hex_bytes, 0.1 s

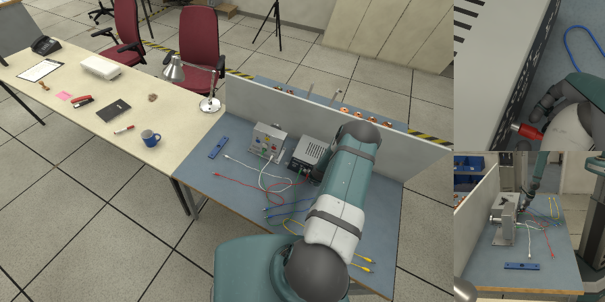R 426 962 543, -26 68 68, 63 66 -42, 15, tips 17 25 106, 17 67 108, 7 44 67. Base. Camera 1010, 0 81 59, 100 0 0

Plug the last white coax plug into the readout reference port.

7FA8027F3800800800DC18008008008008008007F97FD81D800800800
